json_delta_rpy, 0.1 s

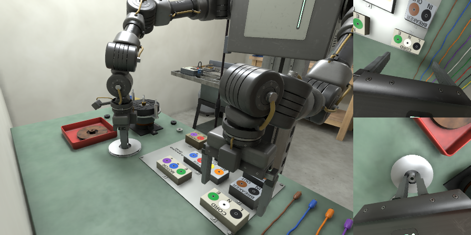R 604 -260 882, 0 0 -100, -67 -74 0, 21. L 640 153 959, 0 0 -100, 0 100 0, 110. Base. Camera 956 278 1253, -69 -60 -40, -67 74 3

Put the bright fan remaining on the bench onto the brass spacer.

{"right": {"grip": 0.00}}
